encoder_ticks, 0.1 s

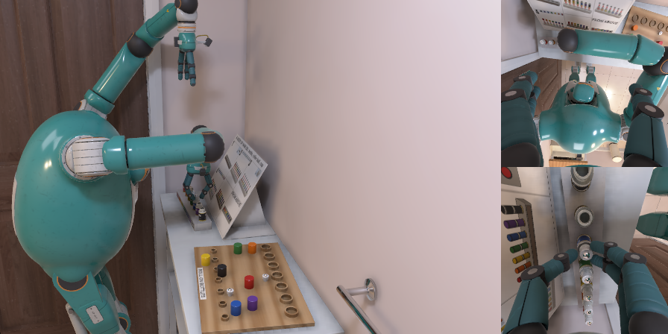R joints 97 26 -81 94 -84 82 86, 378 52 85, -7 0 -100, -100 -1 7, 17, tips 0 -18 145, 12 16 146, -12 15 146. L joints 148 37 -84 62 -42 114 -24, 340 -4 528, 0 0 -100, 0 -100 0, 126, tips 0 75 145, 12 -74 147, -12 -74 147. Torso joints 486. Base. Camera 29 -1487 723, 32 89 -32, 94 -33 3
3150,2343,1132,3112,1087,2986,3028,17,0,-18,145,12,16,146,-12,15,146,3731,2465,1092,2750,1571,3343,1776,126,0,75,145,12,-74,147,-12,-74,147,486,0,0,2048

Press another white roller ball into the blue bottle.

3157,2385,1147,3150,1104,3001,3013,25,0,-22,145,12,21,146,-12,21,146,3731,2464,1092,2749,1571,3343,1776,126,0,75,145,12,-74,147,-12,-74,147,486,0,0,2048
